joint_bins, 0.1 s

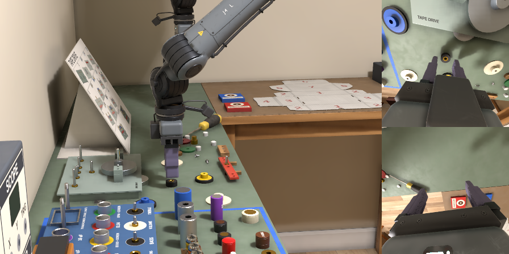R joints 19 60 -86 123 -40 -56 -60, 138 -223 180, 1 3 -100, 6 -100 -3, 94. L joints -22 37 -7 79 -41 -40 53, 213 430 41, 0 0 -100, 1 -100 0, 39. Torso joints 716. Base. Camera 267 1793 526, -7 -96 -27, -100 8 -2

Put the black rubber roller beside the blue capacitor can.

128 128 128 128 128 128 128 255 131 126 125 122 133 130 124 105 128 128 128 128
